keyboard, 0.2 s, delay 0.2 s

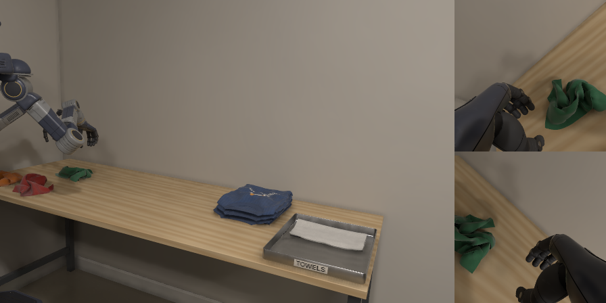R -739 384 2005, 0 100 0, 35 0 94, 44, tips 15 17 125, 21 76 126, 4 76 126, -13 77 122, -28 79 109. L -965 384 2112, 0 100 0, -51 0 -86, 44, tips 15 -17 124, 21 -76 125, 4 -76 125, -13 -77 122, -27 -79 109. Base. Camera 607, 1 19 98, 100 -5 0

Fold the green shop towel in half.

R> d6 f9 w22 e2 x12 thumb 0 3 0 index 0 -4 0 middle 0 -3 0 ring 0 -2 0 little 0 -3 0 L> a1 f20 w11 q7 x6 thumb 0 -4 0 index 0 3 0 middle 0 2 0 ring 0 2 0 little 0 2 0
